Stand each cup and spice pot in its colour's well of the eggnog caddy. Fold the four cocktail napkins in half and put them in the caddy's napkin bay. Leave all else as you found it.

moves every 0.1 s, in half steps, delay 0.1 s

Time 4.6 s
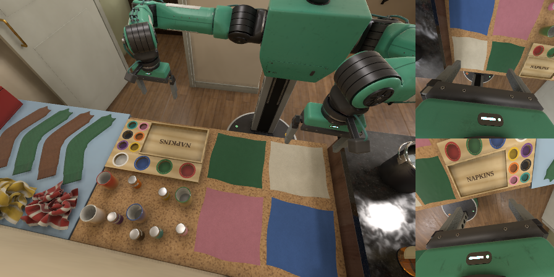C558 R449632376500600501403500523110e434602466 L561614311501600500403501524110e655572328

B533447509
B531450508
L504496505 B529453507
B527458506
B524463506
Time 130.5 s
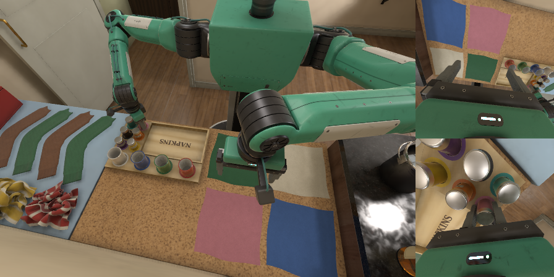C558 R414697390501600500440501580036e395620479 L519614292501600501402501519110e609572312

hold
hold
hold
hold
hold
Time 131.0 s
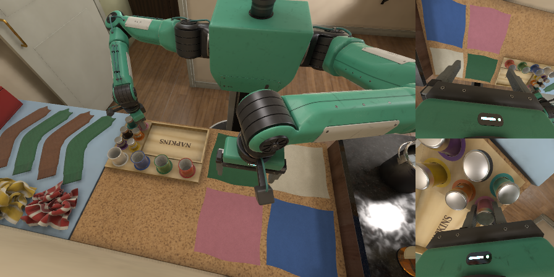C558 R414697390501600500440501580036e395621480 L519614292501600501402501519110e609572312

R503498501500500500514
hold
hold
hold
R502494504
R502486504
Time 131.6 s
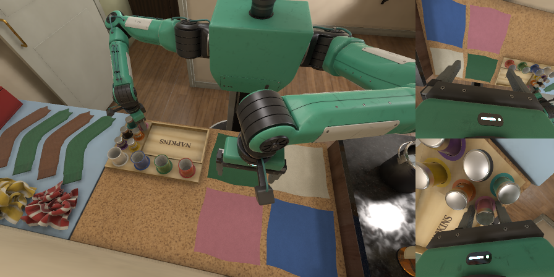C558 R414697390501600500440501580050e395621479 L519614292501600501402501519110e609572312

R501472502
R503454501
R503442501e505506506
R503438501e505512506
R503446501
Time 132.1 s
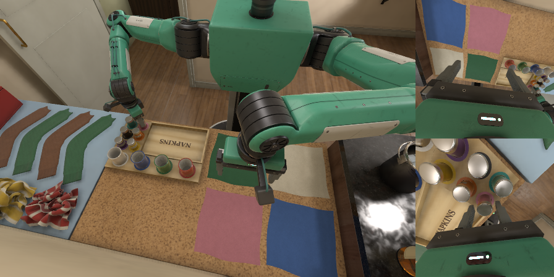C558 R414688390501600500440501580050e396621482 L519614292501600501402501519110e609572312

R501464502
R501480502
hold
R503496501
hold
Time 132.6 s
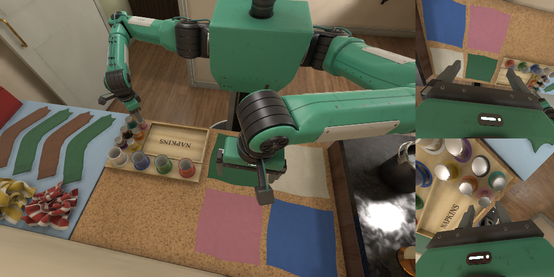C558 R414679390501600500440501580050e397622483 L519614292501600501402501519110e609572312

hold
B497499500
B485497500
B470495500
B457493500
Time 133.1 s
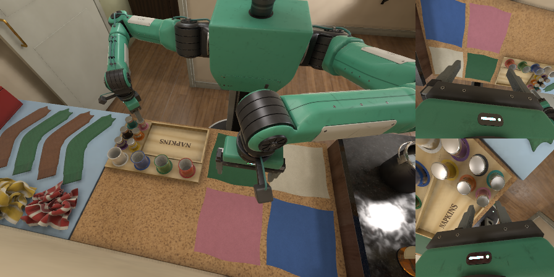C558 R413679392501600501440500580050e397622485 L519615293501600501402501519110e609572314

B452491500
R502498504 B454491500
B465493500
B479497500
hold
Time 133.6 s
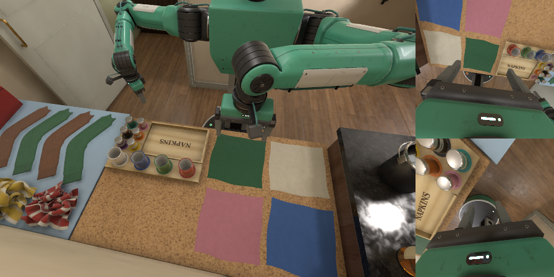C558 R413679419501600499440501580050e397622509 L519614321501600500402501519110e609572338

hold
hold
hold
hold
hold
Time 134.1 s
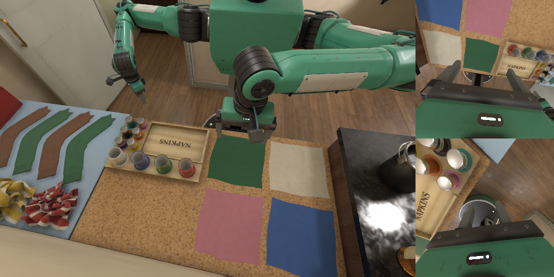C558 R414679418501600500440501580050e397622510 L519614320501600501402501519110e609572340

hold
hold
hold
hold
R506498499500498500500 L504500505500498500460
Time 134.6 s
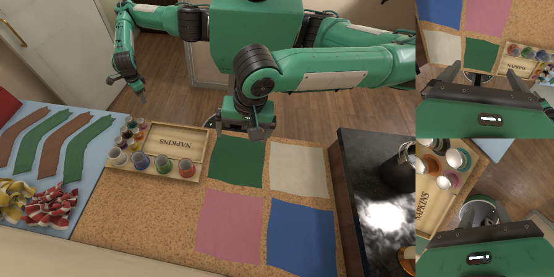C558 R414679418501600500440501580050e397622510 L519614320501600501402501519110e609572340

R511498495500494500500 L504504505500496500460
R521498488500486500500 L507512505500494500460
R529498482500480500500 L510518506500490500471
R539496475498474501500 L512524507500486500500
R545496469498468501500 L516530510500484500500
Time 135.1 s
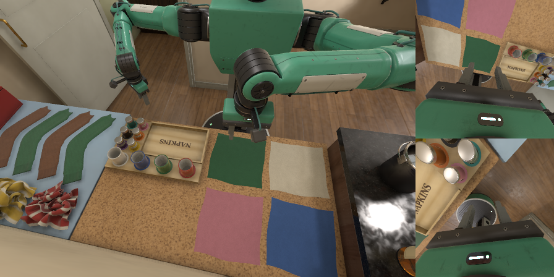C558 R419679415501600500431501572050e394620506 L520618321501600501401501512045e610573340

R550498467500466500500 L520536513498480501500
R552498466500466500496e466482425 L520542513498476501500
R551498464500464500500e467482423 L520546513501476502500
R551496464500464500500 L520546515501476502500
R554496465498464501500 L523546515500474500500
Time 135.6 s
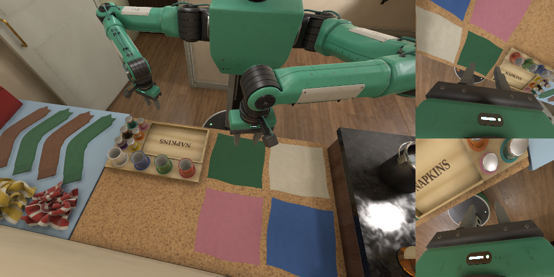C558 R432679405501600500411500545046e385615488 L525629324501600500400501491045e616577339

R552498466497464499500 L522546514500474500500
R552498466499464498500 L521546516500474500500
R551498464500466500500 L521546516500474500500e515512499
R551496464500464500500 L520546515500474500500e513510500
R552496466500464500500 L520546515500476500500
